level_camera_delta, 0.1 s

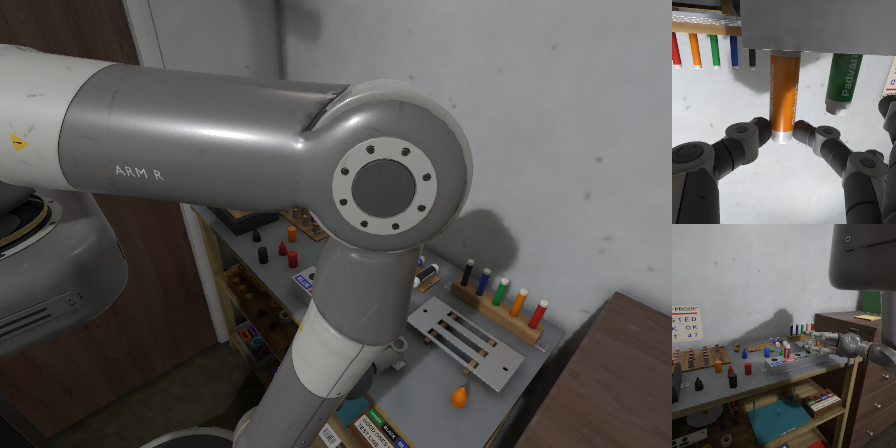R 92 469 408, 61 0 79, -79 1 61, 17, tips 0 -23 175, 30 96 176, 0 17 177, -30 95 176. Base. Camera 584, 1 55 83, 100 -2 0

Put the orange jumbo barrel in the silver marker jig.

R500504500500500500485t500517493i500500500m500474488r500500500 B500500500
